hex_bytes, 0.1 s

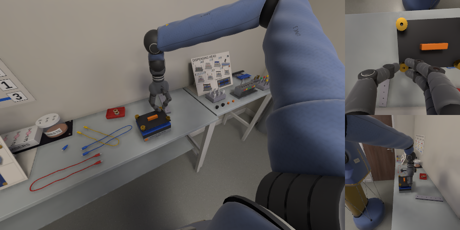R -73 473 608, 0 100 0, -92 1 -39, 12, tips 0 -18 176, 15 15 177, -15 17 178. Base. Camera 592, 0 66 75, 100 0 0

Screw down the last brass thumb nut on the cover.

80980680080080E97FFF5800800800800800800800800800800800800
